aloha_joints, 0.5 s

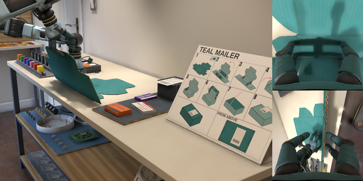R joints 113 7 -103 102 -96 76 92, 454 61 1029, 43 3 -90, -90 -6 -43, 39, tips 19 -28 131, 19 28 131, -19 28 131, -19 -28 131. L joints 70 36 -84 78 -105 81 -43, 535 190 834, 0 0 -100, 8 -100 0, 112, tips 19 66 131, 19 -67 131, -19 -67 131, -19 67 131. Torso joints 701. Base. Camera 19 -1390 1275, 46 85 -28, 88 -48 -1
[1.216, 0.620, -1.459, 1.359, -1.834, 1.414, -0.750, 1.00, 0.019, 0.066, 0.131, 0.019, -0.067, 0.131, -0.019, -0.067, 0.131, -0.019, 0.067, 0.131, 1.969, 0.128, -1.801, 1.773, -1.672, 1.318, 1.598, 0.35, 0.019, -0.028, 0.131, 0.019, 0.028, 0.131, -0.019, 0.028, 0.131, -0.019, -0.028, 0.131, 0.701, 0.000, 0.000, 0.000]

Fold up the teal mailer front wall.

[1.209, 0.617, -1.464, 1.352, -1.837, 1.407, -0.756, 1.00, 0.018, 0.065, 0.131, 0.019, -0.064, 0.132, -0.019, -0.063, 0.133, -0.019, 0.065, 0.132, 1.897, 0.050, -1.912, 2.068, -1.871, 1.304, 2.014, 0.35, 0.019, -0.028, 0.131, 0.019, 0.028, 0.131, -0.019, 0.026, 0.130, -0.019, -0.028, 0.131, 0.700, 0.000, 0.000, 0.000]
